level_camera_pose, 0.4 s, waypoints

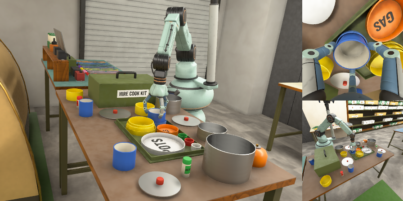R 69 425 1248, 1 100 0, -67 0 -74, 84, tips 0 -52 147, 43 23 147, -43 24 147. Base. Camera 490, 3 28 96, 100 -9 0
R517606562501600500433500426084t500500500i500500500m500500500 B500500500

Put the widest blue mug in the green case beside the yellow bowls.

Rt500499500i501501500m499501501
